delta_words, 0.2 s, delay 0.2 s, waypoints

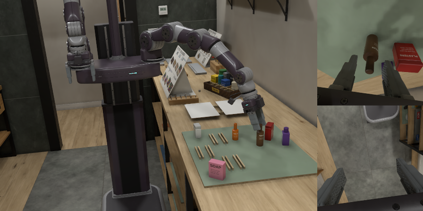R -373 389 1480, 0 100 0, 99 0 13, 94. L 392 602 1329, 27 93 -23, 63 0 77, 47. Base. Camera 705, -2 34 94, 100 7 0

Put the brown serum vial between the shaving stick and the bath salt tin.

R right 0 tipaway 0 L down 7 tipaway 0 B500500500
